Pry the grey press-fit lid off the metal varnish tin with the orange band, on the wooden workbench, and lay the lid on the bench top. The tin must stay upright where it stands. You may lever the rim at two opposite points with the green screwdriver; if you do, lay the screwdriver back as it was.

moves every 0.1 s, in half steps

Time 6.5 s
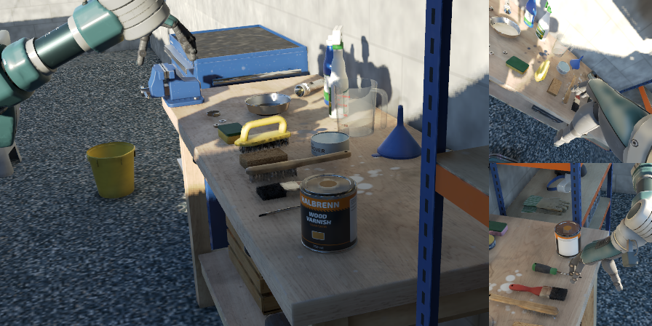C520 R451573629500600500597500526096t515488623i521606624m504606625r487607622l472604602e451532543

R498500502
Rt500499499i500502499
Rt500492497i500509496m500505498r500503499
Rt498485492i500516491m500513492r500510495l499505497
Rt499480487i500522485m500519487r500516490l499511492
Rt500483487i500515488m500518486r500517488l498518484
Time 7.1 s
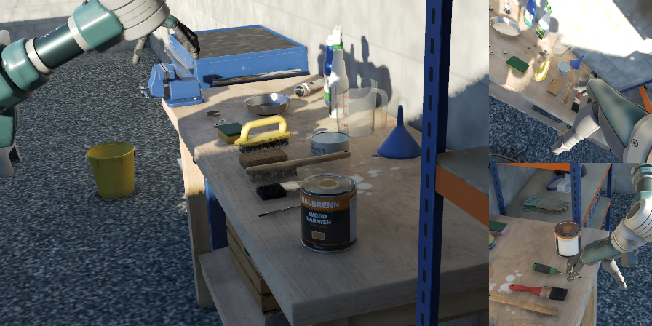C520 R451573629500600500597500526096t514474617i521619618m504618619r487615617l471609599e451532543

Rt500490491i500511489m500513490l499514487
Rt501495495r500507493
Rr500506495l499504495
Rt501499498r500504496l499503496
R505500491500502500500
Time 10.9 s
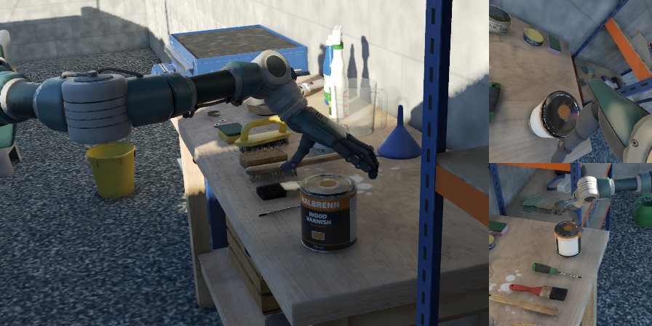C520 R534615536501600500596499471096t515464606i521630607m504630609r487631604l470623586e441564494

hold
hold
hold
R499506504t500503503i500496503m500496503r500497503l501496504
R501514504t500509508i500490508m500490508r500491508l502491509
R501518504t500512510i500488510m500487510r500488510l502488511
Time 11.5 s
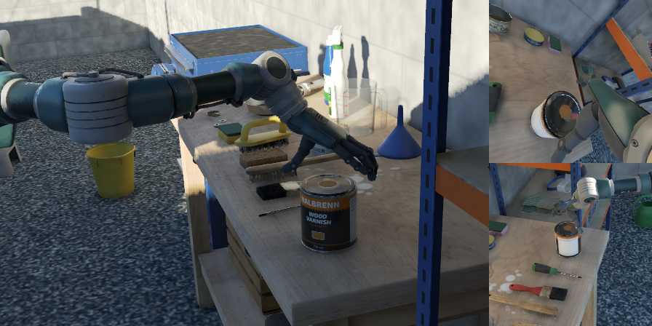C520 R534616537501600500596499471096t515466609i521626610m504627612r487628607l471618591e441564494

R499518504t500510508i500488509m500488509r500488509l501488510
R499514504t500508505i500487508m500488508r500487508l500489507
R498510502t500505503i500487508m500488507r500488507l500490506
R498508502t500504502i500488506m500488505r500488505l500491505
R496506501t500504503i500489504m500487503r500489503l500495503
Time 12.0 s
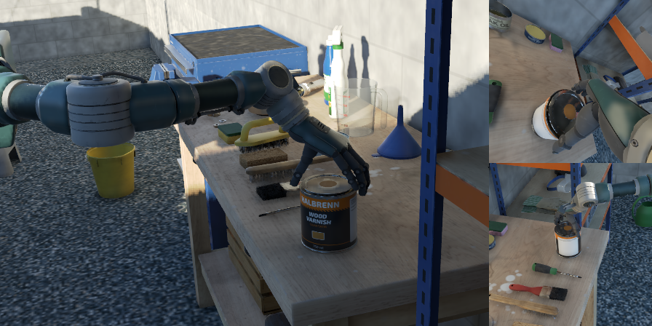C520 R535620537501600500596499471096t515479618i521607624m504607625r487608620l472600605e441566495

Rt500507504i500489502m500488501r500490501l500497502
Rt500508504i500497501m500488500r500488500l500494503
R496500501t500511504m500501500r500487500l500490503
Rt500513503i500492502m500498500r500497500l500499500
Rt500526504i500482502m500493500r500499501l500503499
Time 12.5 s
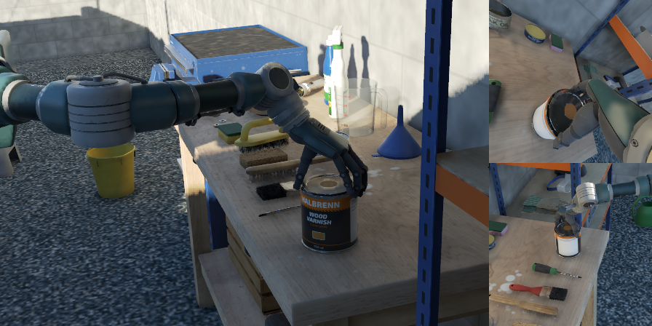C520 R535620537501600500596499471096t515485622i521603625m504602625r487595621l472590608e441566495

Rt500536504i499474503m500487500r501496501
R496496503t500533503m500486500r501493501
R496494503t499531503m500485500r501493501
R496492503
R498490502
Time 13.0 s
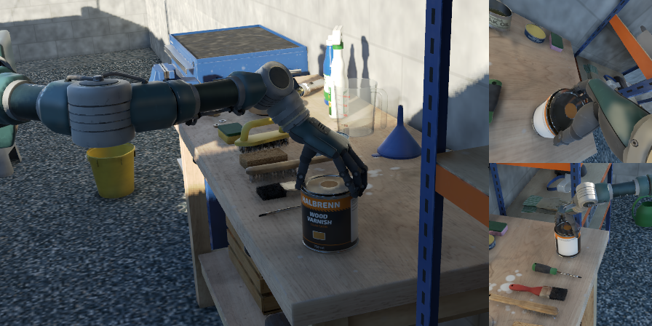C520 R535620537501600500596499471096t516488623i521602625m504601625r487596622l472595607e441566495

R498490502
hold
hold
Rt498523503i500482503m501491501r501496500
Rt497516503i500485503m501493501r501497500
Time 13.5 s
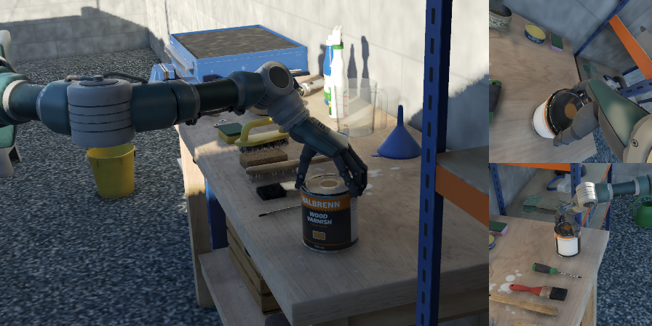C520 R535620537501600500596499471096t516487623i521602625m504601625r487596622l472595607e441566495

R496490501t497512502i500487502m501494500
R496488501t497509501i499488502m500494500r500498500
R496488501t498507501i499490502
R498488502t498505501i499491502
R498486502t498504501i499491502m500495501r501498500
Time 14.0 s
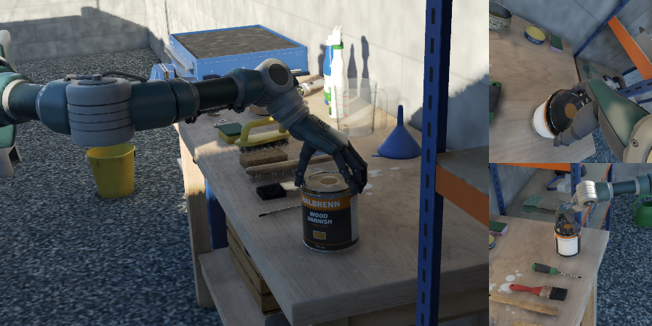C520 R535618537502600500596499471096t515487622i522602625m504602625r487596622l472595607e441565494

R496490503t498503500i499491502
Rt500503500i499492502
R496500501t501502501i499493502m500499500
Rt501502501
hold
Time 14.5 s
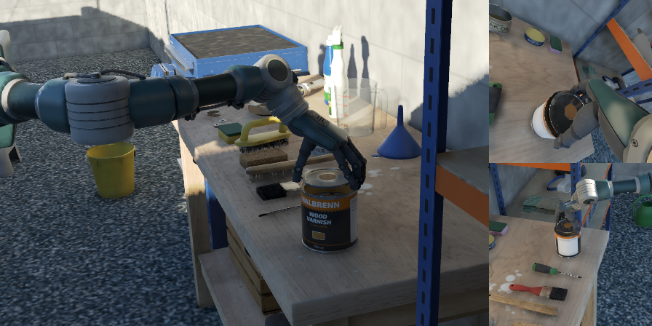C520 R535617537502600500596498471096t515484621i521600625m504598626r488595622l472595607e441565495

Rm500501500
hold
hold
R498502500
hold
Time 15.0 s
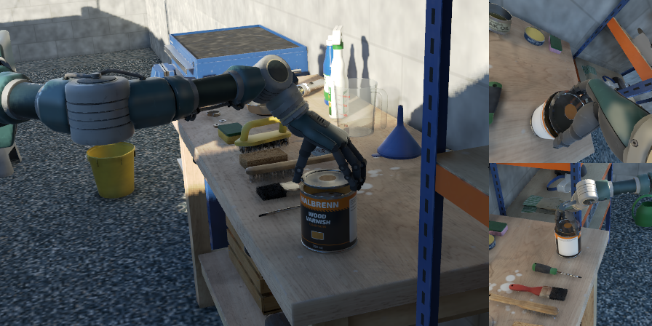C520 R535617537502600500596498471096t515485622i521601625m504599626r488595622l472595607e441565495

hold
hold
R494484499498500500500t500506501i499492501m500498500e502488502
R493468493496498499500t500508502i499490502m500497500r500498500
R487456474494496501500t500508502m500498500
